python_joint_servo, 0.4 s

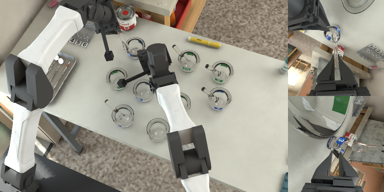R joints 37 75 38 6 91 80, 623 174 45, 71 51 -48, 27 43 86, 21. L joints 3 45 49 53 92 39, 619 245 151, 56 0 -83, -50 80 -33, 12. Camera 53 -174 1041, 38 24 -89, 40 -91 -7
right.servo_j([0.647, 1.302, 0.670, 0.098, 1.594, 1.395])
right.gripper.move(0.021)
left.servo_j([0.059, 0.778, 0.851, 0.924, 1.606, 0.686])
left.gripper.move(0.012)

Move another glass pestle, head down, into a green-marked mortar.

right.gripper.move(0.020)
left.servo_j([0.124, 0.572, 1.110, 0.954, 1.614, 0.498])
left.gripper.move(0.008)
